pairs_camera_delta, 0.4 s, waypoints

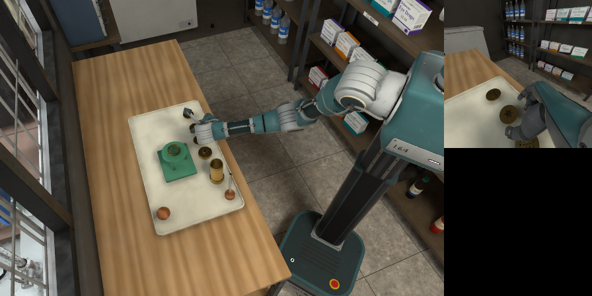R -103 -99 1354, -48 18 86, 59 -65 47, 42, tips 15 7 125, 16 86 125, 6 44 74, -10 40 66, -22 39 60. Base. Camera 1861, -1 -59 -81

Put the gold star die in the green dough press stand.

position x=-15 y=+2 z=+23 thumb thumb_x=+0 thumb_y=+0 thumb_z=+0 index index_x=+0 index_y=+0 index_z=+0 middle middle_x=+0 middle_y=+0 middle_z=+0 ring ring_x=+0 ring_y=+0 ring_z=+0 little little_x=+0 little_y=-1 little_z=+0
